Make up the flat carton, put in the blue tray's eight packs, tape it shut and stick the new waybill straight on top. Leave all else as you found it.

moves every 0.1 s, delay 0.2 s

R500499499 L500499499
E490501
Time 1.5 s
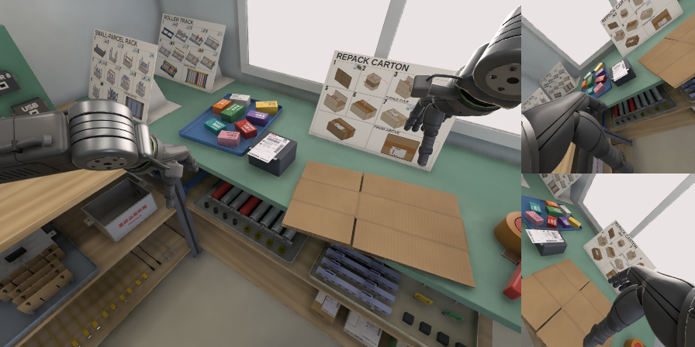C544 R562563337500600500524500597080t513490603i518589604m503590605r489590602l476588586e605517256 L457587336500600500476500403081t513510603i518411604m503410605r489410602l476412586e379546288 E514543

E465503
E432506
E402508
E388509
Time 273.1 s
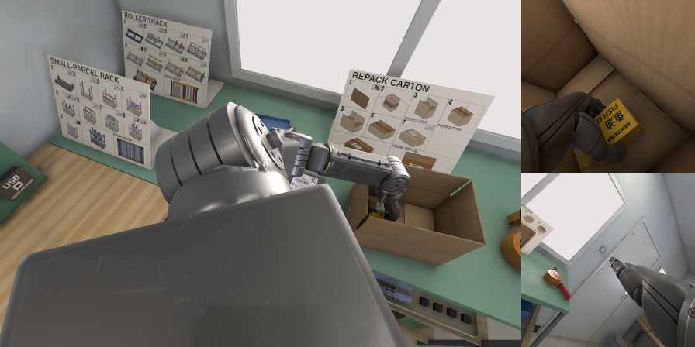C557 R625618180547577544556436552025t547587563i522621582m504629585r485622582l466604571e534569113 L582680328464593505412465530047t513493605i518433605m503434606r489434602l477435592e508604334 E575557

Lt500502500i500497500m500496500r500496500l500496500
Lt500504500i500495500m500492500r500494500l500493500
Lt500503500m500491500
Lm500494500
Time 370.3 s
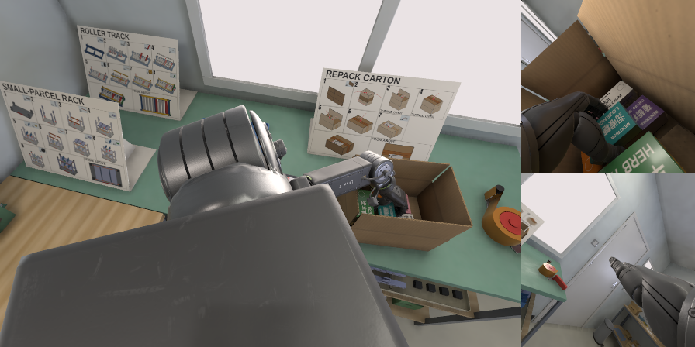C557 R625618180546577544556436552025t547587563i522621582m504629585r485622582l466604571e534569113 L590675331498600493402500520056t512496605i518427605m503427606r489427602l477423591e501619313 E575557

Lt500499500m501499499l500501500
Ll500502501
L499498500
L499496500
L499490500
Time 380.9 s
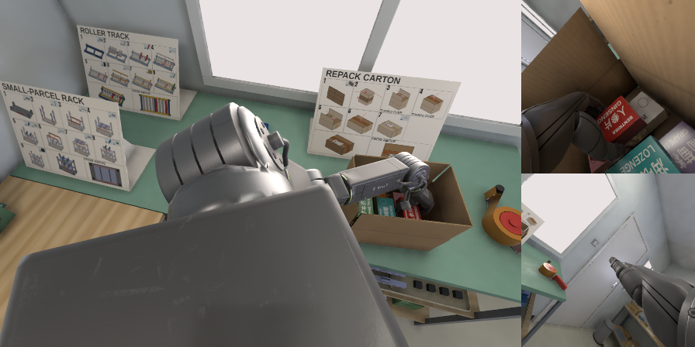C557 R625618180547577544556436552025t547587563i522621582m504629585r485622582l466604571e534569113 L605673330493600501402493516044t512490605i517433605m503433605r489433602l477433592e517613312 E575557

L498499500t500489499i500506500m500503500r500502500
Lt499500500i499500500m500501500r500501500
Lt500501500i500499500m500499500r500499500l500499500
Lt500501500i500499500m500498500r500498500l500498500
Lt500501500i500498500m500497500r500497500l500497500
Lt500502500i500497500m500497500r500497500l500497500
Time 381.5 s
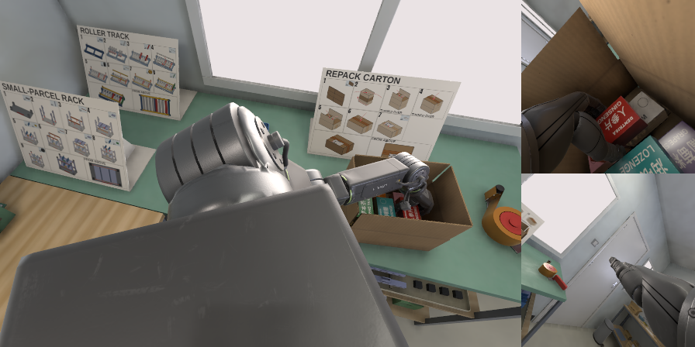C557 R625618180546577544556436552025t547587563i522621582m504629585r485622582l466604571e534569113 L605673330493600501402493516048t512492605i517431605m503432606r489432603l477432592e517613312 E575557

Lt500505500i500495500m500495500r500495500l500494500
Li500496500m500497500
Lt500502500i500498500
Ll500499500
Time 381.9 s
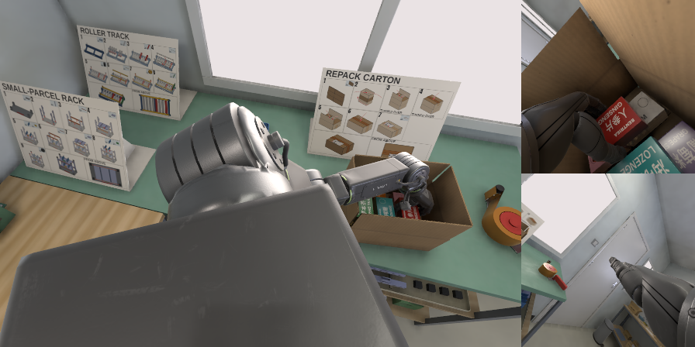C557 R625618180547577544556436552025t547587563i522621582m504629585r485622582l466604571e534569113 L605673330493600501402493516055t512495605i517427605m503427606r489428603l477426592e517613312 E575557

hold
Lt500499500
L499499500
L499497500
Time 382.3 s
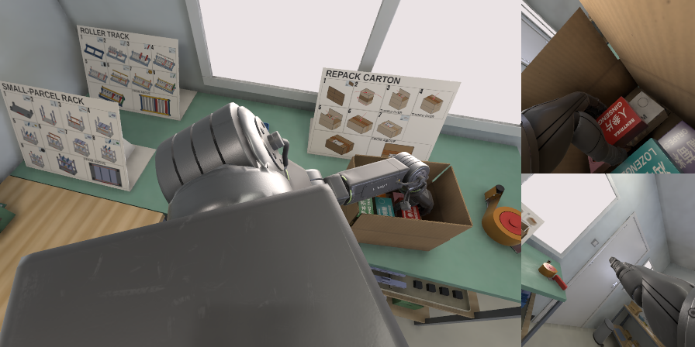C557 R625618180547577544556436552025t547587563i522621582m504629585r485622582l466604571e534569113 L605673330493600501402493516057t512496605i517426605m503426606r489426603l477424592e517613312 E575557

L499491500
L499483501
L498470501500500499500
L496455501501500497500
L491440500502500492500
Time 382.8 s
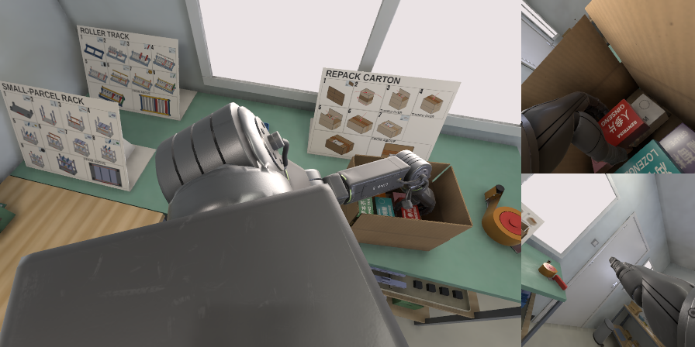C557 R625618180546577544556436552025t547587563i522621582m504629585r485622582l466604571e534569113 L605668330493600501402493516056t512495605i517426605m503426606r489426603l477424592e516614312 E575557

L485426499504500485500
L479418498505500479500
L474413498506500475500
L477426498505500478500
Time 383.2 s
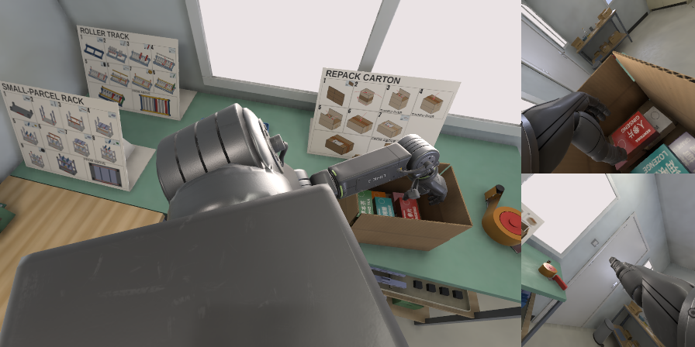C557 R625618180546577545556436552025t547587563i522621582m504629585r485622582l466604571e534569113 L603647330506600505401505516056t512495605i517426605m503426606r489426603l477424592e507617314 E575557

L484452499
L492477500502500493500
hold
hold
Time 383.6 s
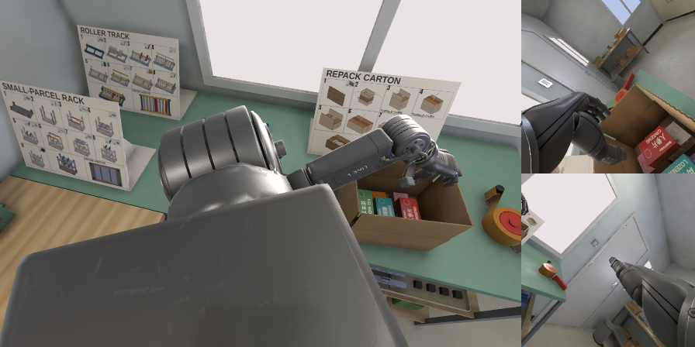C557 R625618180547576545556436552025t547587563i522621582m504629585r485622582l466604571e535569113 L598629330524597509404523517056t512495605i517426605m503426606r489426603l477424592e500619314 E575557

hold
L498499500 B500499501
B504495510
B511487527
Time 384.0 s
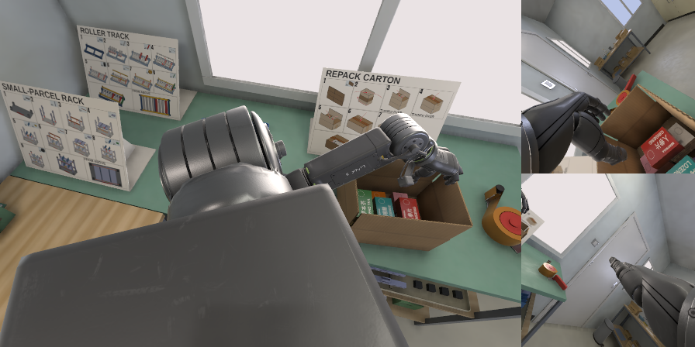C557 R625618180546577544556436552025t547587563i522621582m504629585r485622582l466604571e534569113 L598628330526596510404524517056t512495605i517426605m503426606r489426603l477424592e498619314 E575557

B519479545
B525473558
B528470563
B526471560
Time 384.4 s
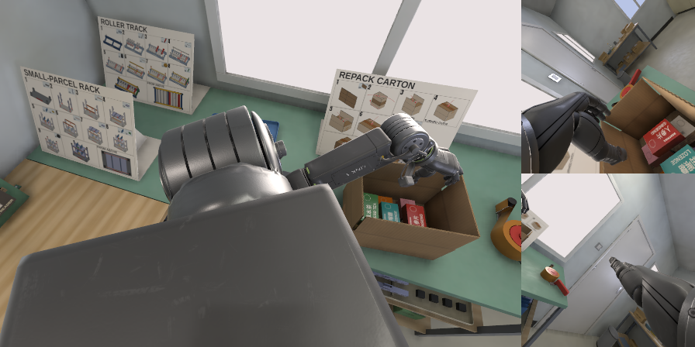C557 R625617179547576544556436552025t547587563i522621582m504629585r485622582l466604571e532569112 L599628330526596510404524517056t512495605i517426605m503426606r489426603l477424592e501619314 E575557

B521477550
B514485534
B507493517
B506495513
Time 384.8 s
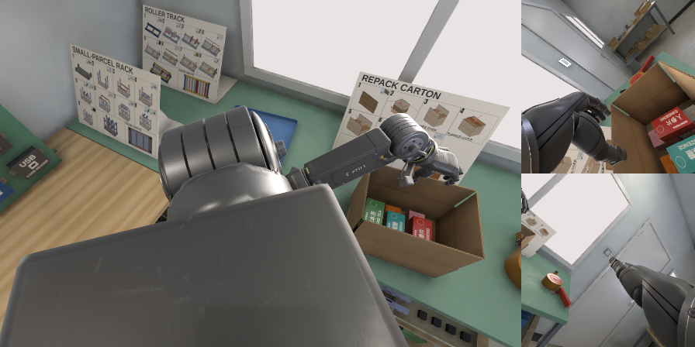C556 R624619180546577545556436552025t547587563i522621582m504629585r485622582l466604571e530569114 L597628331525596510404523517056t512495605i517426605m503426606r489426603l477424592e497619316 E575557

B512491525
B521484542
B528478557
L506502498500500501500 B534475566
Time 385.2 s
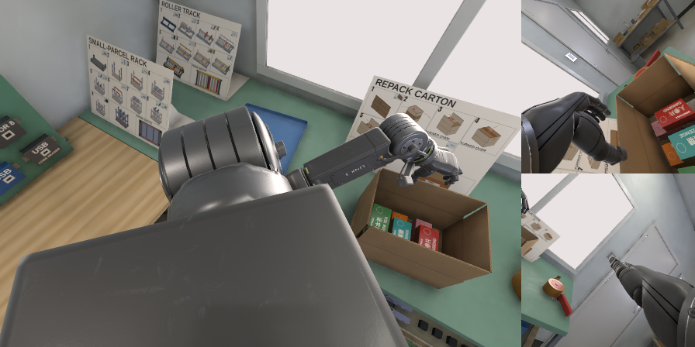C557 R626617179547576544556435552025t547587563i522621582m504629585r485622582l466604571e534569112 L599628330526596510404524517056t512495605i517426605m503426606r489426603l477424592e501619313 E575557

L503501499 B536473571
B536474571
B532476565
B527480555
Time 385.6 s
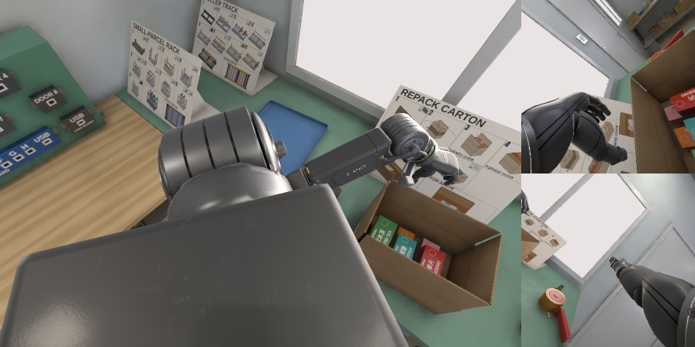C556 R625619180546577545556436552025t547587563i522621582m504629585r485622582l466604571e529569114 L598628330525596510404523517056t512495605i517426605m503426606r489426603l477424592e498619315 E575557

B520485540
B511492523
hold
hold
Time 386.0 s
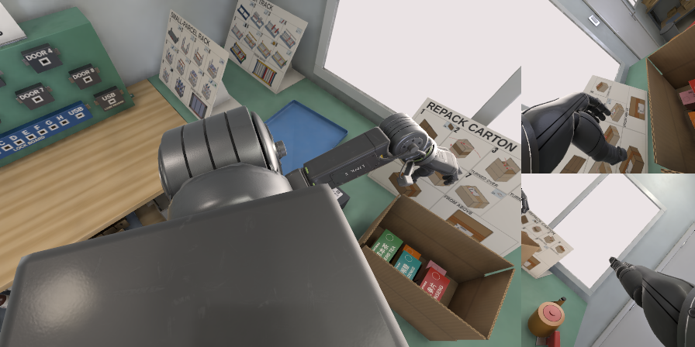C557 R624618180546577544556436552025t547587563i522621582m504629585r485622582l466604571e531569113 L597628330525596510404523517056t512495605i517426605m503426606r489426603l477424592e497619314 E575557

hold
hold
hold
hold
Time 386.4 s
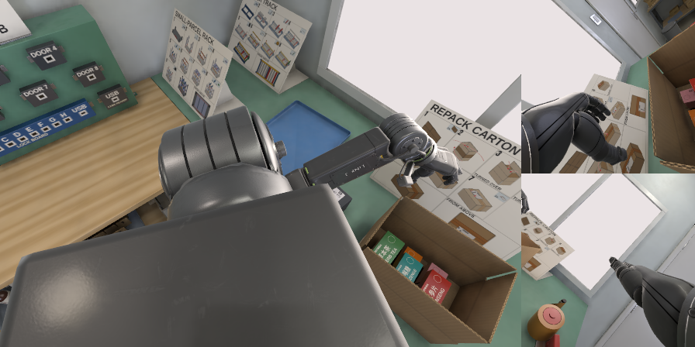C557 R625618180547576544556436552025t547587563i522621582m504629585r485622582l466604571e535569113 L598628330526596510404524517056t512495605i517426605m503426606r489426603l477424592e499619314 E575557

hold
hold
hold
E493500
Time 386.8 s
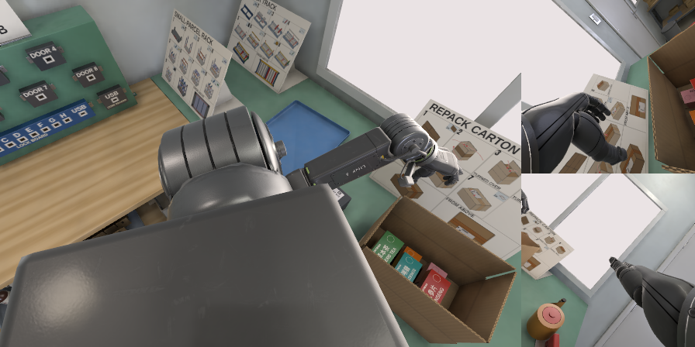C557 R625618180546577544556436552025t547587563i522621582m504629585r485622582l466604571e534569113 L598628330525596510404523517056t512495605i517426605m503426606r489426603l477424592e498619314 E575557

E471501
E438502
E403504
E375505
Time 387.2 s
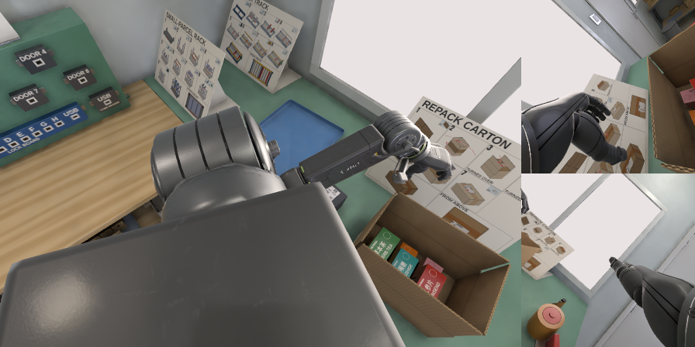C557 R628618187544577547553436555025t547587563i522621582m504629585r485622582l466604571e541569116 L592628336525596511403524511056t512495605i517426605m503426606r489426603l477424592e494619314 E572557

E358505
E356505
E368505
E393504
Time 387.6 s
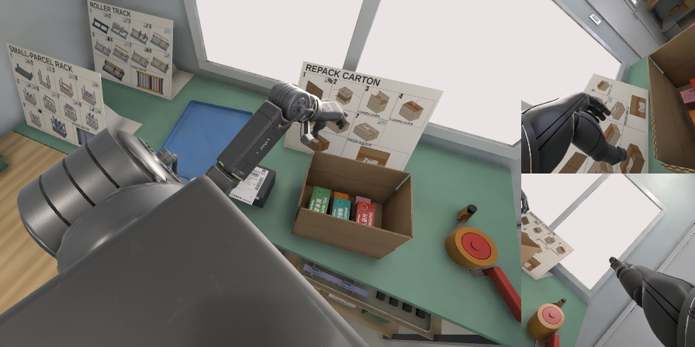C558 R633618257516577562520436574025t547587563i522621582m504629585r485622582l466604571e592568153 L531628371516596522410524463056t512495605i517426605m503426606r489426603l477424592e455619304 E543558

E429503
hold
hold
hold
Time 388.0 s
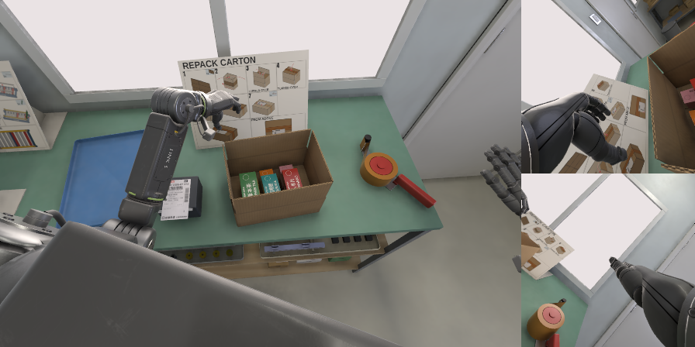C559 R609617316487577563486436575025t547587563i522621582m504629585r485622582l466604571e617568204 L468628373505596527435523428056t512495605i517426605m503426606r489426603l477424592e428618281 E517559

hold
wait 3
Rt504497501i500498502m500499501
Rt517480512i498490510m500492507r500497503l501499501
Rt516455528i497483515m500481514r501490509l502497504
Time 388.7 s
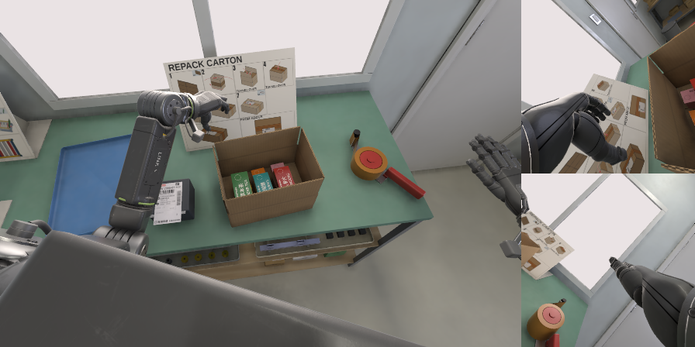C559 R608617318486577563484436575025t548587563i522620582m504629586r485622582l466604571e618568206 L465628373505596527436524427056t512495605i517426605m503426606r489426603l477424592e428618279 E516559

Rt495432538i496476518m500470517r503478516l505493508
Rt456422531i497477514m500472512r503476515l508488512
Rt451441516m500481506r503484509l507490509
Rt466466502m500489502r502488505
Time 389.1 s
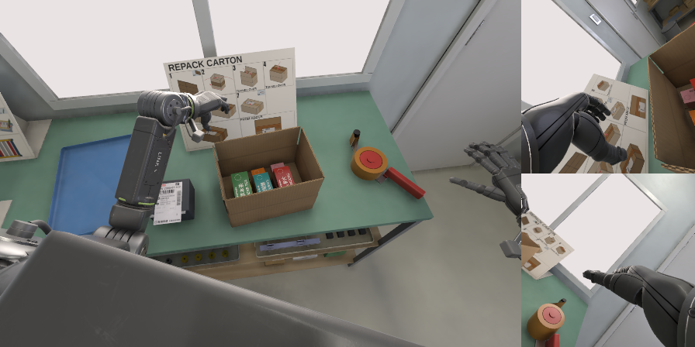C559 R608617318486577563484436575054t559537595i519601599m504605602r487607594l470599577e618568206 L465628373505596527436524427056t512495605i517426605m503426606r489426603l477424592e428618279 E516559

Rt488486497l502497502
R498499499t493495498r500495502l502497502 Lt500502500i500498500m501498500r500498500l500498499
R488502506500494498500 L505498500507504500500t500507500i500493500m501492500r500492500l499494497
R473507514499485496500t496499500l501498502e503505524 L514496500517510500500t500513499i500489500m500487499r500489499l500493497
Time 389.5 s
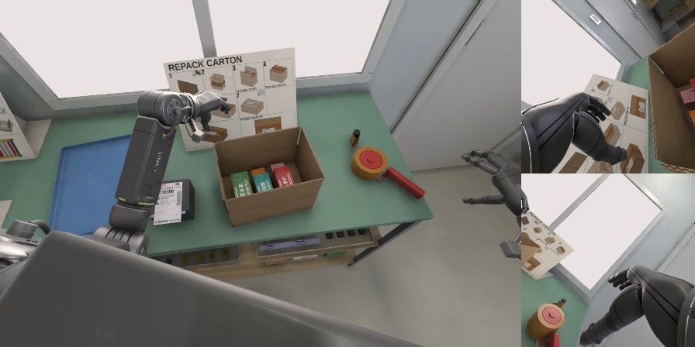C559 R608617318486577563484436575080t517491604i518589604m504590605r490591602l475590584e618568206 L465628373505596527436524427056t512495605i517426605m503426606r489426603l477424591e428618279 E516559

R460511523498478494500l500499501e503510537 L521494500525515501500t500516497i500484497m500484498r500484498l499487494
R448516530496472493500e500516549 L521493493527522502500t501517494i500483494m500483495r500482495l499485492
R438520535495469493500 L516493484524529504500t500517492i500482490m500483492r500483492l499484489
R431523539494467493500 L506495471514533506500t501515491i500486491m500485491r501490494l499486489
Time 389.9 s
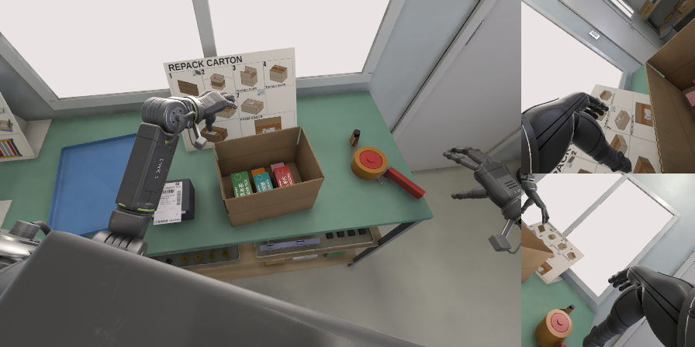C559 R600620323480578560471437572080t513489603i518589604m504590605r489590602l476587586e618569212 L470626374508590542429535439081t512509603i517412604m503412605r489412602l477416588e427619277 E516559

R427525540493467493500 L496498460501535508500t499509494r500492494
R426525540492468493500 L490503452485532508500t500505496r500494496
R426526539491469493500 L489508446471528508500l499497497e456470517
R426526537489469491500 L498512451464518505500e467473522
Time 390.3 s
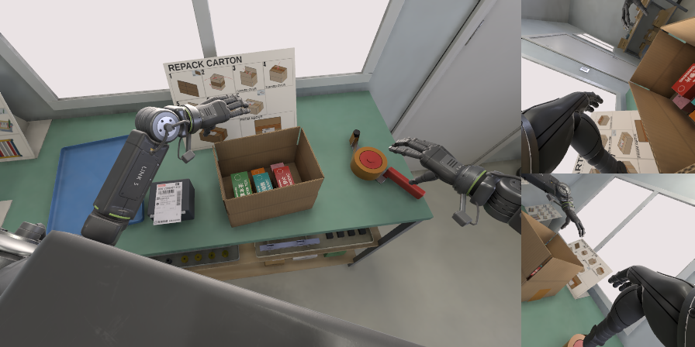C559 R579628335466583545443444560080t513489603i518589604m504590605r489590602l476587586e617576231 L473625365518585550411535472081t513526594i517396595m503395595r490397594l476400576e415616274 E516559

R427524534488468489500 L509515460464509502500e481478524
R443517524490475490500 L512512474472502501500e492487519
R466509513 L509507486483500500500
R486502504497494496500
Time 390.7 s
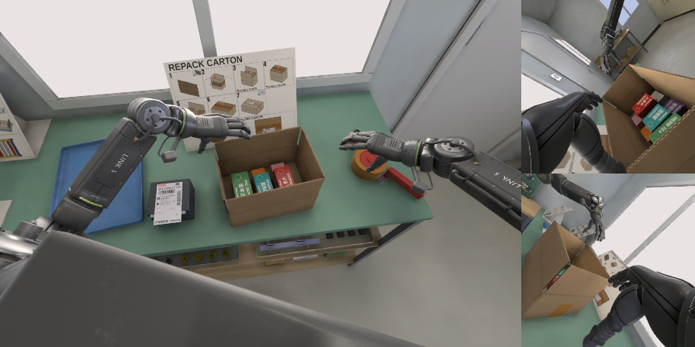C559 R556637346462590523421456542080t513489603i518589604m504590605r489590602l476588586e607580258 L473629349520597515405522480081t513527593i517395594m503394595r489394592l475399574e404608279 E516559

hold
L501499496
hold
R499504499 L500505499
